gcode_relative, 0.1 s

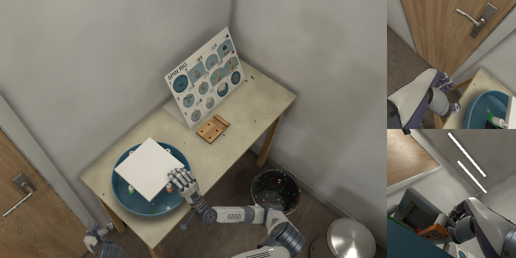R 549 -140 152, 99 -7 12, -12 6 99, 9, tips 16 32 123, 22 55 125, 4 56 125, -12 55 121, -27 54 109. L 589 174 161, 38 -67 -64, -56 -72 42, 40, tips 15 -19 124, 21 -74 125, 4 -75 125, -12 -75 122, -28 -77 109. Camera 88 241 1470, 35 -39 -85, -74 -67 0

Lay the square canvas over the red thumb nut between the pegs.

T1 G91 G1 X0.0 Y0.0 Z0.0 A0.0 B0.0 C0.0 S9.6
T1 M100 (thumb) 0.0 -3.2 0.1
T1 M100 (index) 0.0 3.2 0.0
T1 M100 (middle) 0.0 3.1 0.0
T1 M100 (ring) 0.0 2.0 -1.0
T1 M100 (little) 0.0 1.0 0.0
T2 G91 G1 X0.0 Y0.0 Z0.0 A0.0 B0.0 C0.0 S40.2
